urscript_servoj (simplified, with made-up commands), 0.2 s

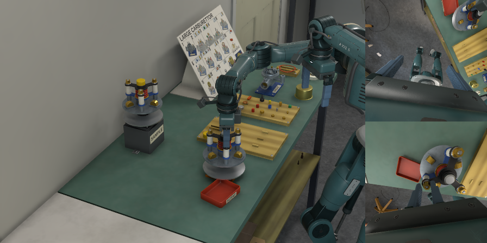R joints 87 14 -83 65 -95 95 -107, 557 -61 172, 0 0 -100, -37 -93 0, 23. L joints 133 32 -95 107 130 -97 76, 340 93 393, 0 0 -100, 0 -100 0, 110. Torso joints 432. Base. Camera 1136 1393 1198, -24 -82 -52, -96 29 -2
right: servoj([1.5254, 0.2375, -1.4431, 1.1407, -1.6548, 1.6587, -1.8675])
right: rq_move(202)
left: servoj([2.3176, 0.5600, -1.6525, 1.8631, 2.2686, -1.6904, 1.3206])
left: rq_move(0)
set_torso([0.432])
set_base([0.000, 0.000, 0.0000])

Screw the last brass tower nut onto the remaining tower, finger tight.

right: servoj([1.5315, 0.2361, -1.4532, 1.1371, -1.6465, 1.6553, -2.2609])
set_base([0.000, 0.000, -0.0002])
